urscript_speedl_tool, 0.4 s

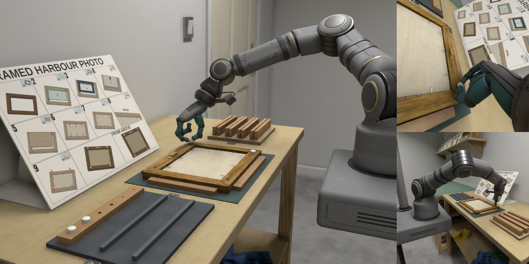R -27 322 1041, 0 100 0, -93 0 -36, 4, tips 15 27 90, 15 48 92, 5 38 53. Base. Camera 352, 0 27 96, 100 0 0

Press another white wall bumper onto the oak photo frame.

speedl(in_tool([0.000, 0.002, 0.017, 0.00, 0.00, 0.00]), a=5)
rq_move(255)
set_thumb([0.003, 0.030, -0.019])
set_index([0.006, -0.026, -0.024])
set_middle([0.000, 0.000, 0.003])
set_base([0.000, 0.000, 0.000])
